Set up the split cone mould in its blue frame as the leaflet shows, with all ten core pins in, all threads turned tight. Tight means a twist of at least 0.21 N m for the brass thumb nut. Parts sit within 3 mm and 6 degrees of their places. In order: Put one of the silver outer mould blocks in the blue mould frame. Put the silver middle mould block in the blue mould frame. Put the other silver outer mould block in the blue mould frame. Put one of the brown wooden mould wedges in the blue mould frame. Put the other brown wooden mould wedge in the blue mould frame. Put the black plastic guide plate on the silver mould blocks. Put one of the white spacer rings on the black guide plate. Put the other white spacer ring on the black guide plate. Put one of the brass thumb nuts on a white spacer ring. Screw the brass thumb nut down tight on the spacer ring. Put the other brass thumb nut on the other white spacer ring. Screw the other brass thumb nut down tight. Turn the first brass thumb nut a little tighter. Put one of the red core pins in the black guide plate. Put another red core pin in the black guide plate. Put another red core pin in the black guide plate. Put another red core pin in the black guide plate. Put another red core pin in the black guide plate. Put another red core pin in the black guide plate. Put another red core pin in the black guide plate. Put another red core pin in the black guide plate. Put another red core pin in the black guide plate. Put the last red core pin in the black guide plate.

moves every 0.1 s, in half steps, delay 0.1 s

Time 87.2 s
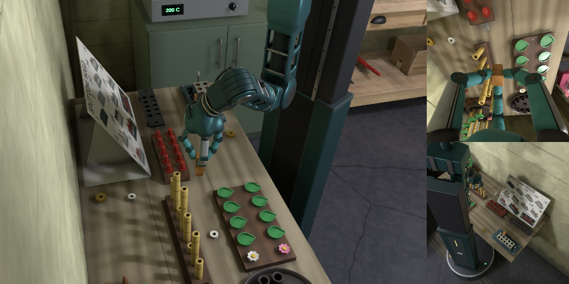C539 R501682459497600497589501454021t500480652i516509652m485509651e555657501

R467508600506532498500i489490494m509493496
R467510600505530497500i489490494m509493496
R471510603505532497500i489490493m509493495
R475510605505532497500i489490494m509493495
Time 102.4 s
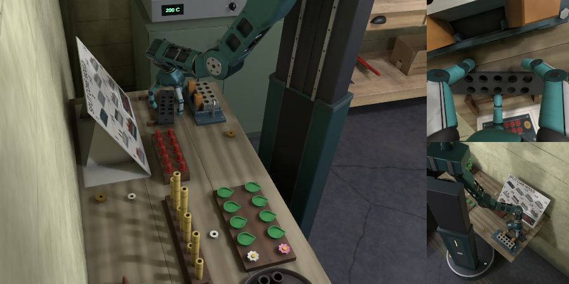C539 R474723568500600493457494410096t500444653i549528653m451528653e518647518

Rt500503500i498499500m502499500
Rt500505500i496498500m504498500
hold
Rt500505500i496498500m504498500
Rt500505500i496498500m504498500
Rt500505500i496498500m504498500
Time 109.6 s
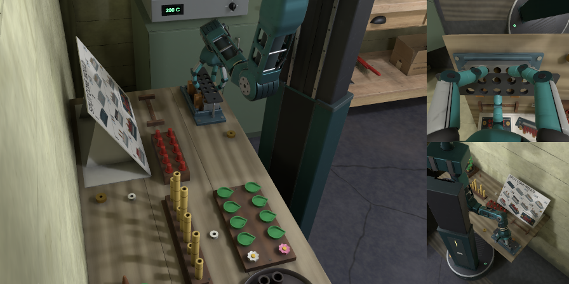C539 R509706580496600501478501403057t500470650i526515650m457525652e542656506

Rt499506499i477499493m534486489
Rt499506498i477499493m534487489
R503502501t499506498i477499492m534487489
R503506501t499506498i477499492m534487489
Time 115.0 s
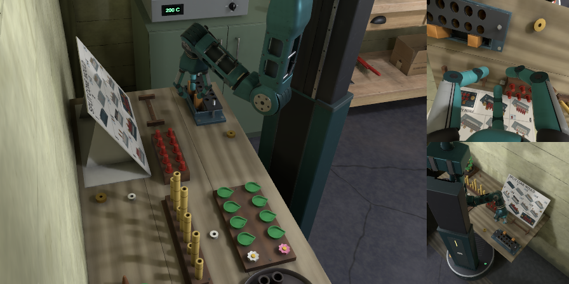C539 R492692540498600502505502400030t500475651i519511650m479512650e550658493

R459482406498480501500t500503499i496498499m504498499
R458482408497480499500t500512495i485491493m515491493
R458482408497480499500t500499501i502501501m499501501
R458482408498480501500
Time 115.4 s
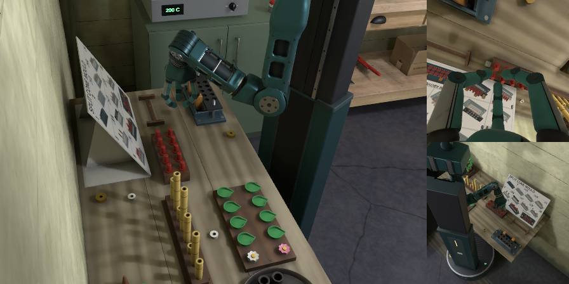C539 R483688519498600502520502402016t500482649i512507648m486508648e548658493

R457482406499480503500t500493503
R458482405498480504500
R459482406498480504500
R459480406497480507500
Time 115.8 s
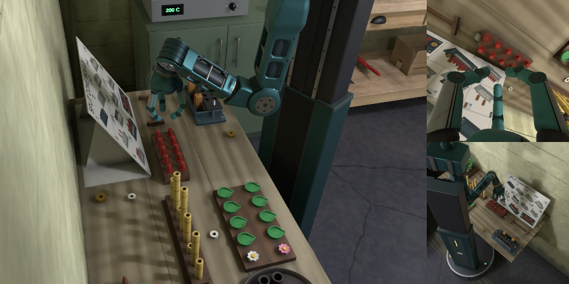C539 R473683498496600502535503406034t500475652i522512652m478513652e541657491

R459480406496480505500
R458484408497480502500
R458490408498480501500
R461502408497482499500
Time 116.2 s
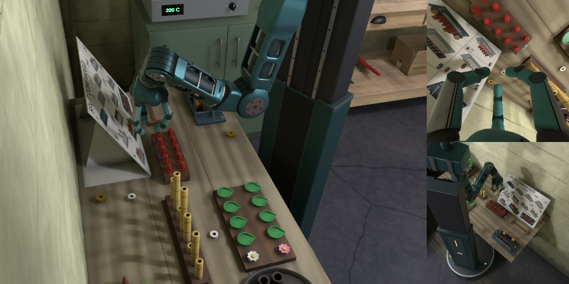C539 R464680477493600500548504413034t500475652i522513652m478513652e531655485

R464528416498482494500
R467552428500482490500
R477568450500486493500
R489572474499490496500
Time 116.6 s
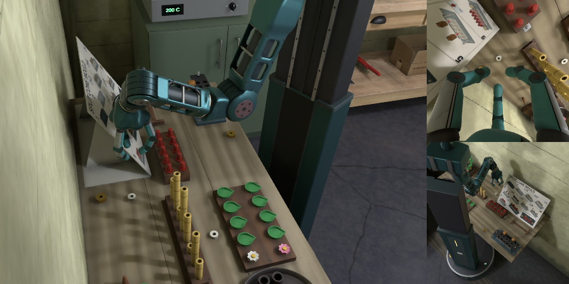C539 R456689460499600500559501419034t500475652i522513652m478513652e524652478

R498556490499494498500
R502536499
R502528503
R501528502
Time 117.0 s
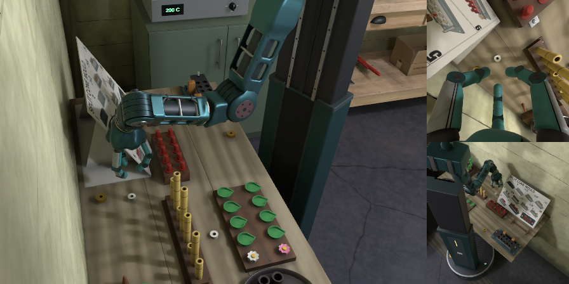C539 R456699459500600500561500421034t500475652i522513652m478513652e525653479

R501528502
R501528502
R502532503
R502536503
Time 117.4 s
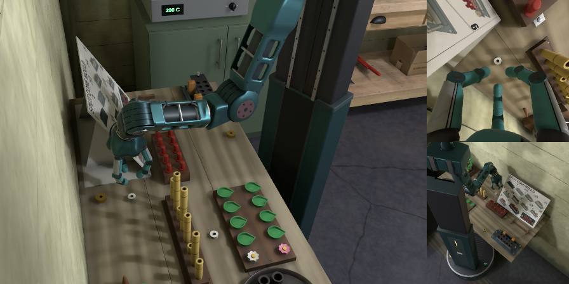C539 R456706459500600500561500421034t500475652i522513652m478513652e525653479

R502538503
R501538502
R503532501
R503526501
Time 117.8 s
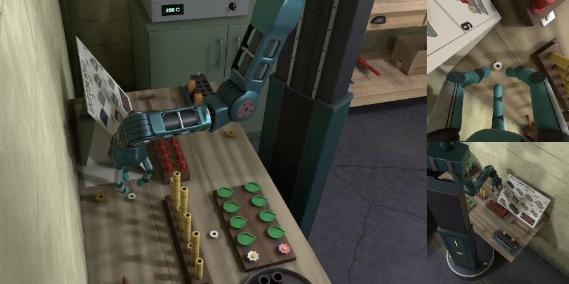C539 R456713459500600500561500421034t500475652i522513652m478513652e525653479

R502516503
R502504503500498500500
hold
hold
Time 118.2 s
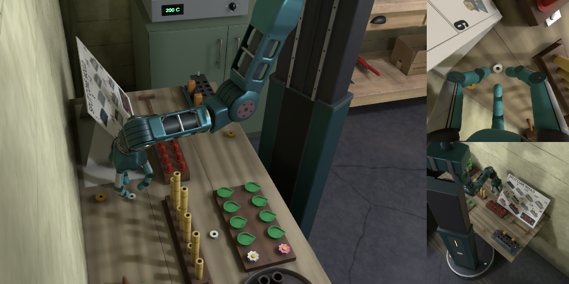C539 R456715459500600500562500421034t500475652i522513652m478513652e525653479

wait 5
R501514502
R502530503
R502536503
R501534502
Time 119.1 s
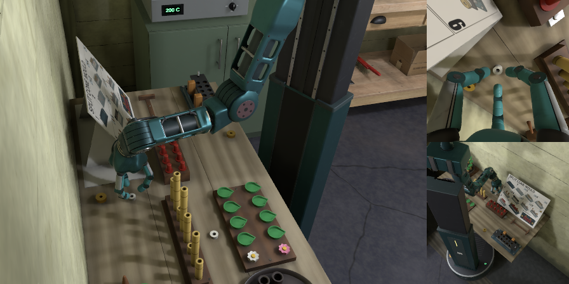C539 R456720459500600500562500421034t500475652i522513652m478513652e525653479

R501526502
R503518501
hold
hold
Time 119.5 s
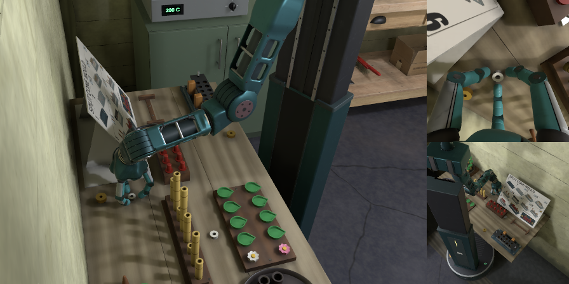C539 R456724459500600500562500421034t500475652i522513652m478512652e524652478

hold
Rt500505500i496498500m504498500
hold
Rt500505500i496498500m504498500
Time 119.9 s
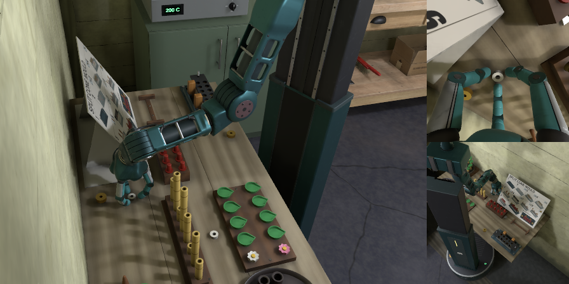C539 R456724459500600500562500421028t500478652i519511652m480511652e524653478

Rt500505500i496498500m504498500
R502502503t500505500i496498500m504498500
Rt500505500i496498500m504498500
Rt500505500i496498500m504498500
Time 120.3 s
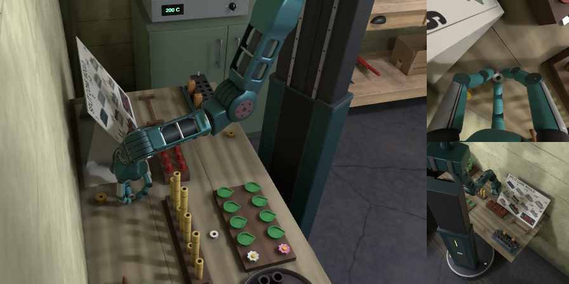C539 R456724459500600500562500421019t500484653i516509653m484509653e524653478

Rt500501499i498499499m502499499
Rt500504497i494496496m506496496
Rt500507496i490494494m510494494
Ri491495495
Rm509495496
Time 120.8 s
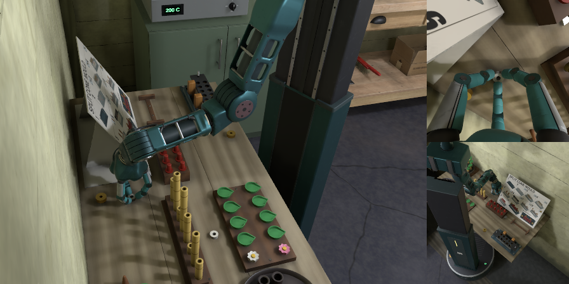C539 R456725459500600500562500421016t500484652i514508652m485509652e524653478

hold
hold
R503482501
R501458502
R501434502
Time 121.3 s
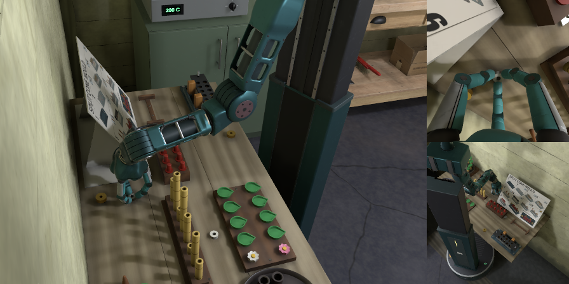C539 R456722459500600500562500421016t500485652i514508651m485509652e525653479

R502420503
R503408505500502500500
R505402511500506500500
R508404526500510500500
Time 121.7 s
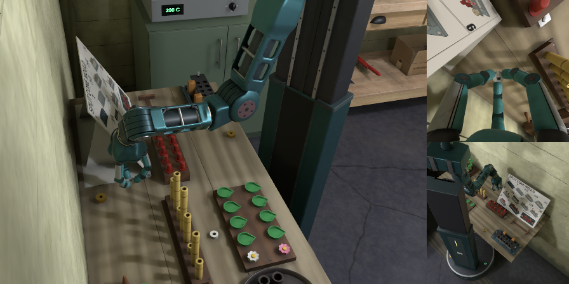C539 R456703459500600500561500421016t500485652i514508651m485509652e525653479

R514412544502514499500
R520430567502518499500
R524452583499520498500
R530476596499522498500
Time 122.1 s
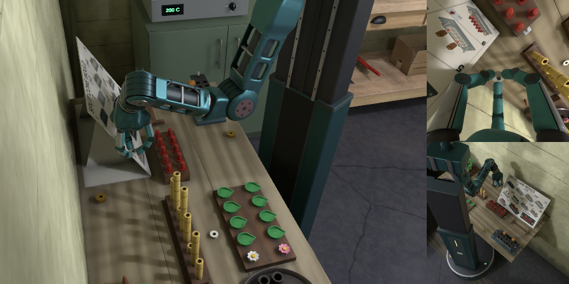C539 R459685470500600500551500414016t500485652i514508651m485509652e526654483

R531494600500522500500
R531506600501522502500
R531512600502522499500
R531514600502522499500
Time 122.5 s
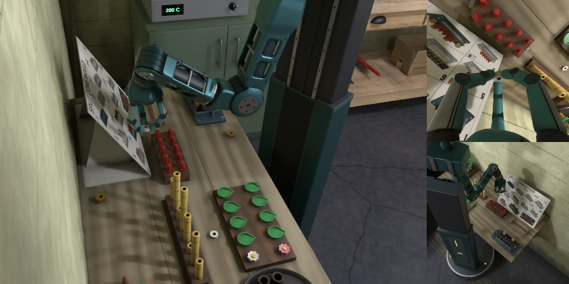C539 R466684492499600499536500407016t500485652i514508651m485509652e533656490

R530514599501522502500
R531514600501522502500
R531514600502522499500
R529514602502522499500
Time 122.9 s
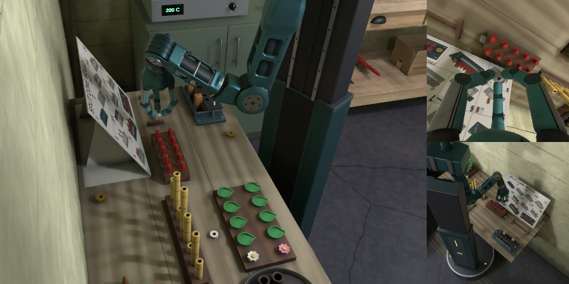C539 R472687514499600499520499402016t500485652i514508651m485509652e538657494

R529514602500522500500i492496497m510494495
R530514599500522500500
R530512599503522501500
R531512600503522501500
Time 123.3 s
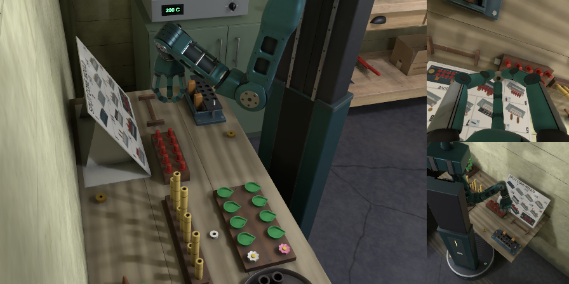C539 R478690536499600499503499400016t500485652i514508652m485509652e537657498

R529514602500522500500
R528514600500520500500
R528512600503520501500
R531514600503522501500
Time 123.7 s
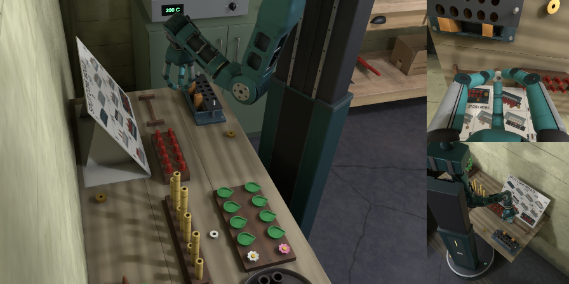C539 R485692557499600498487498401016t500485652i514508652m485509652e534655506

R531514600500522500500
R530512599500522500500
R528512600502522499500
R528514600502520499500
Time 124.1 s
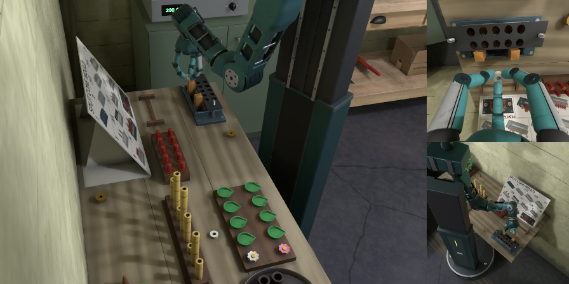C539 R491695579498600498470498405016t500485652i514508652m485509652e529651518

R528514597500518500500
R526514584501514502500i491496496m509494495
R521516566503510501500
R512522538502506499500
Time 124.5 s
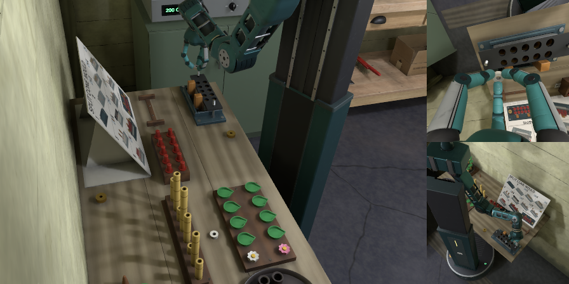C539 R497698599498600498459498409016t500485652i514508652m485509652e527645530

R504526517502504499500
R502518506
R501508502
hold
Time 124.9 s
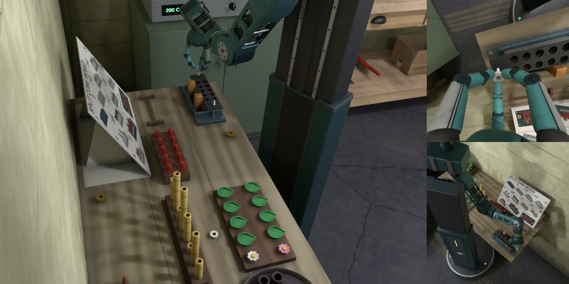C539 R498701603499600499456498410016t500485652i514508652m485509652e526644532

hold
hold
hold
Rt500506498i491496496m509494495
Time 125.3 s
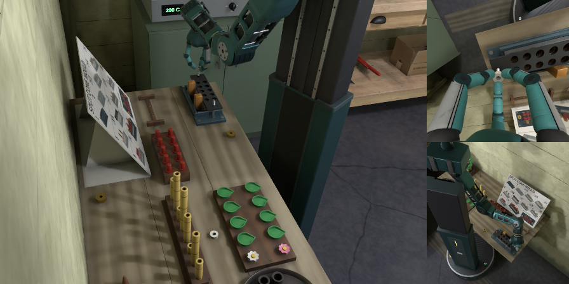C539 R498702602499600499456499410016t500485652i514508652m485509652e526645532

Ri491496496m509494495
Ri491496495m509494495
R501504502i491496495m509494495
Ri491496496m509494495
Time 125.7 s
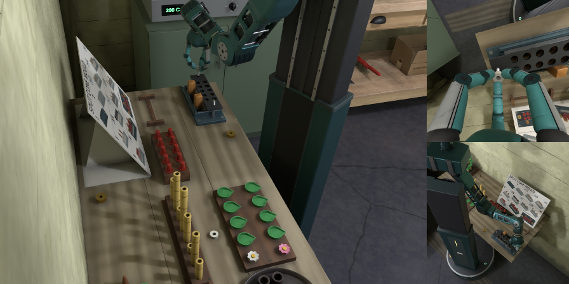C539 R498702602499600499456499410016t500485652i514508652m485509652e526645532

Ri491497496m509494495
R501502502502500499500i492497496m509494495
R498502501505500494500i491496496m509494495
R498506501506500491500i491496496m509494495
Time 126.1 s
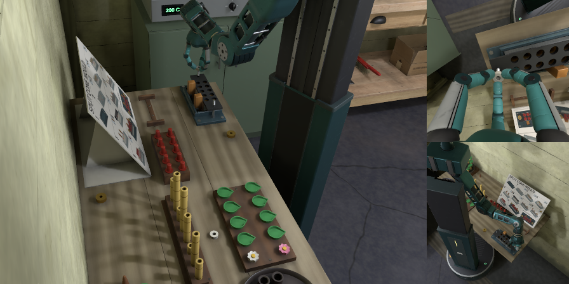C539 R498702602501600501456501410016t500485652i514508652m485509652e526645531

R500510500i491496496m509494495
R503510501i491496496m509494495
R503510501i491496496m509494495
R502514503i491497496m509494495
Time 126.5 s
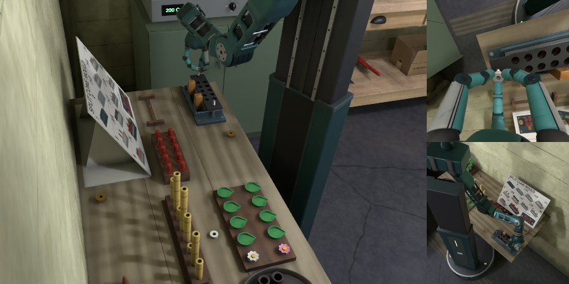C539 R498703602503600502456504410016t500485652i514508652m485509652e525645531

R501520502i491497496m509494495
R501524502i491497496m509494495
R501524502i491497496m509494495
R501520502i491497496m509494495
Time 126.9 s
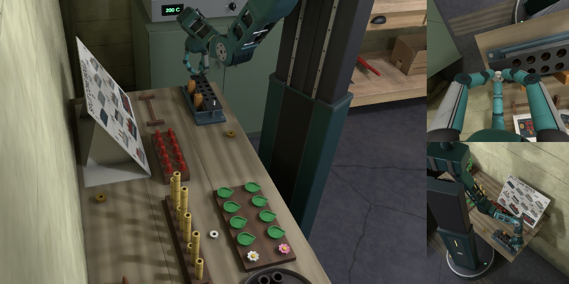C539 R498708602503600502456503410016t500485652i514508652m485509652e525644531

R502514503t500506497i491497496m509494495
R502508503i491497496m509494495
R503506501i491497496m509494495
Ri491497496m509494495
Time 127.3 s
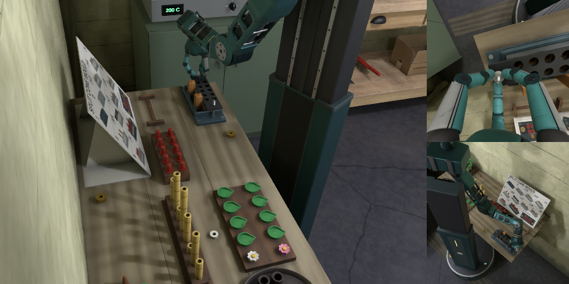C539 R498709602503600502456503410016t500485652i514508652m485509652e525644532

Ri491497496m509494495
Ri491497496m509494496
Ri491497496m509494496
Rt500505498i493497497m506495497
Rt500502499i498499499m502498499
